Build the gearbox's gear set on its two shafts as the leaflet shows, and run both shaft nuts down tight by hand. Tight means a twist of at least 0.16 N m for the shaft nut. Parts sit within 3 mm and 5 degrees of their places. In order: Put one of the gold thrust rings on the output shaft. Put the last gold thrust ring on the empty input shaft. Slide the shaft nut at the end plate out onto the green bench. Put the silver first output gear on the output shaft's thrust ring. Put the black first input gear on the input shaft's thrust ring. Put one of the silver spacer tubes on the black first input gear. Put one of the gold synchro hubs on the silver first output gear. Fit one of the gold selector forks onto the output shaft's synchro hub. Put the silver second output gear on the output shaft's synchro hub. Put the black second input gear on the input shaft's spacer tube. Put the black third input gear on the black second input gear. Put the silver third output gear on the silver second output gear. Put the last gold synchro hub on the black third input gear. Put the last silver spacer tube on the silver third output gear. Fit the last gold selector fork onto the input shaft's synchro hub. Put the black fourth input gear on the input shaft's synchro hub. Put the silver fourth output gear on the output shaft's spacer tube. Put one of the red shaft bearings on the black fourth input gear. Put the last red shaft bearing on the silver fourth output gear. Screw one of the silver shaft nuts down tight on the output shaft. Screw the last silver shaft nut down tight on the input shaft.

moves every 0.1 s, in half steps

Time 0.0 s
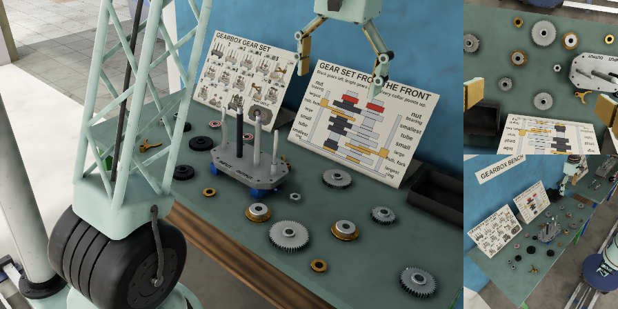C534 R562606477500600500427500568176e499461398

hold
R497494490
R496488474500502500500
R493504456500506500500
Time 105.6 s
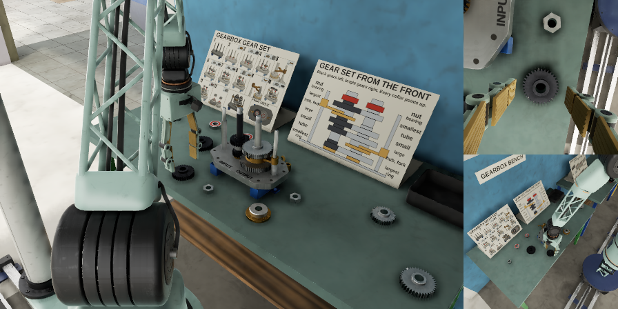C534 R462688520500600499432500427087e462499467

R500512500
hold
hold
hold
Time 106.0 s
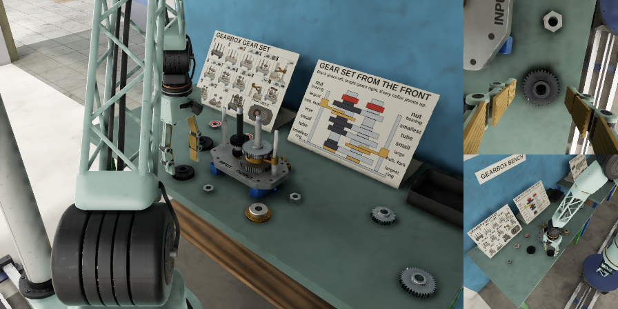C534 R462689520500600500432500427087e462499468

R500518500
R500536500
R500538500
R500524500
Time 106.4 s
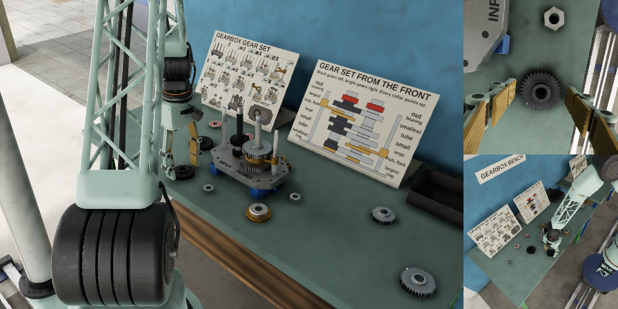C534 R462695521500600500432500427087e462503471

R500510498
hold
hold
R500500500500500500469
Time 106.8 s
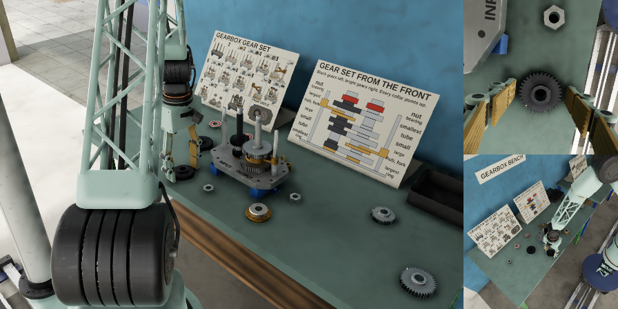C534 R462696520500600500432500427087e462504472

hold
hold
hold
hold
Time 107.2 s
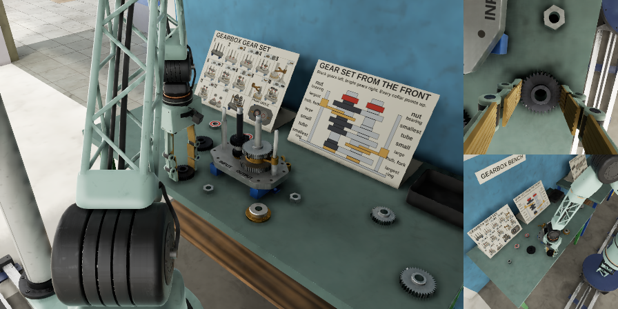C534 R462697520500600500432500427065e462504472

hold
hold
hold
R502478502
R506454502
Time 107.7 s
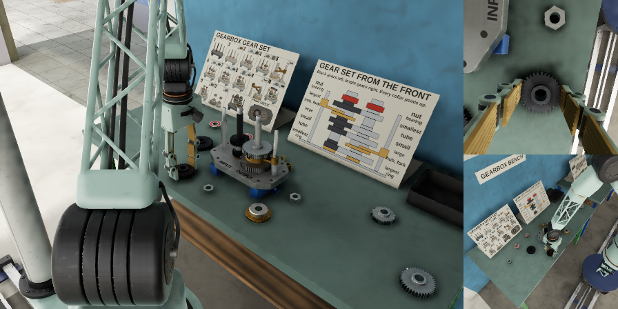C534 R462694521500600500432500427065e462504471

R514424501
R524406502
R534394502
R542392503
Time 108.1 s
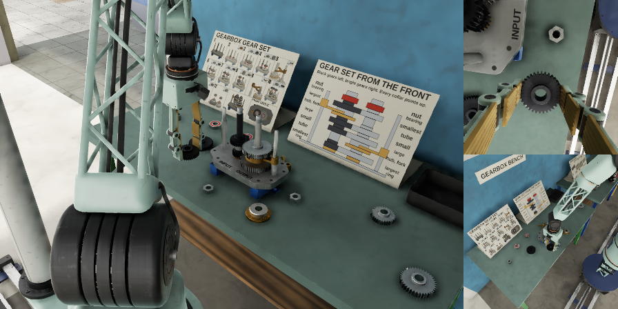C534 R468674521500600500432500427065e465492459

R548394505
R550394505
R553394506
R553396506
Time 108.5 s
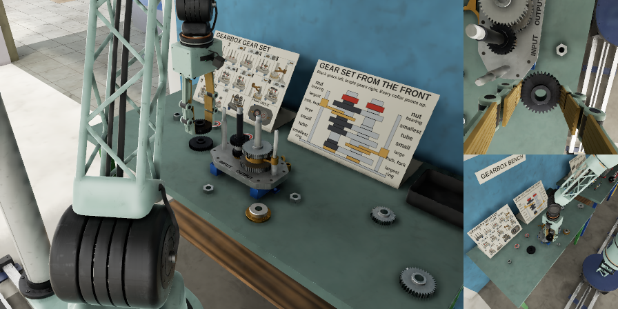C534 R478652522499600500432500427065e471481445

R559402506
R569410509
R583434508
R591458508
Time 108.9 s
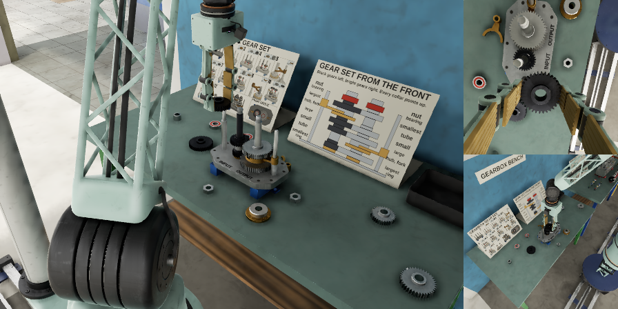C534 R493636523499600500432499427065e477474436

R583484508
R567498507
R545508507
R526510502
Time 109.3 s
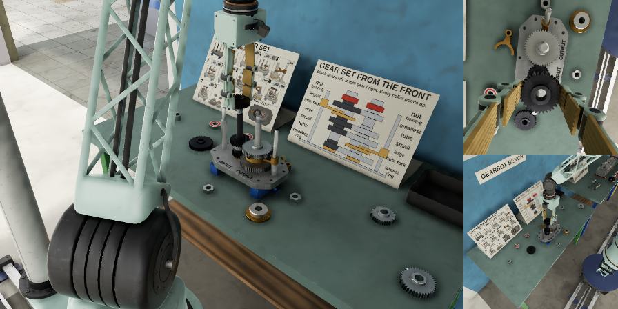C534 R506636524499600499432499427065e484476436

R510506501
hold
hold
hold
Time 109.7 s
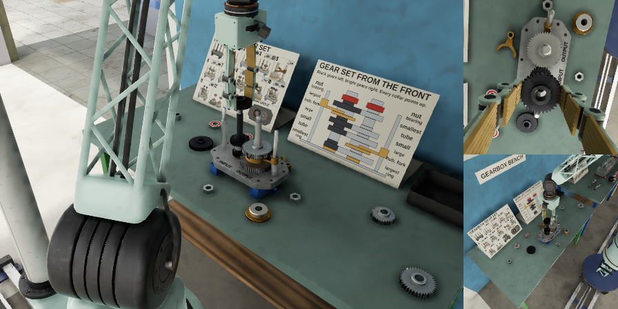C534 R507636525500600500432500427065e484476437

R502510498
R502522498
R502530500
R500530500
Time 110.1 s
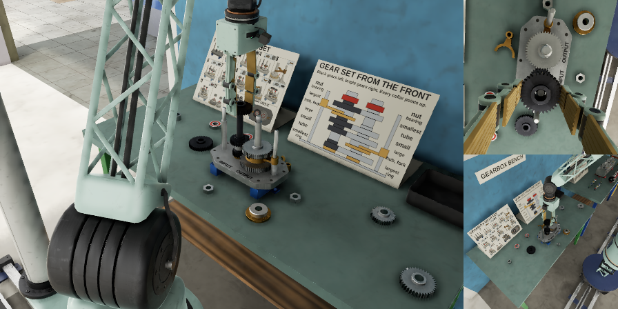C534 R507642524500600500432500427065e485478439

R500534500
R500540500
R500554502502500500500
R500566500
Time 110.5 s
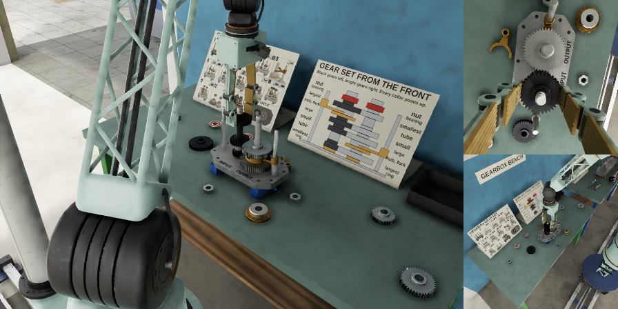C534 R507652524500600499432499427065e487482444

R500564500
R500552500
R500534500
R500520500
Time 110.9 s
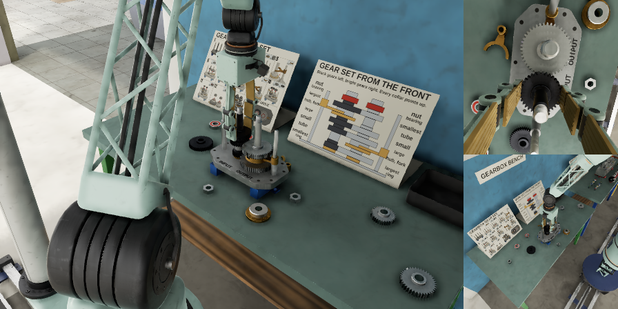C534 R507662524500600500432500427064e488487451

hold
R500500500
hold
hold
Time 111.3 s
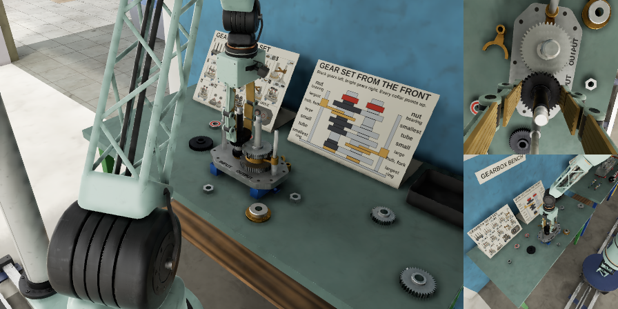C534 R507663524500600500432500427064e488488452

R500500500500500500514
hold
hold
hold
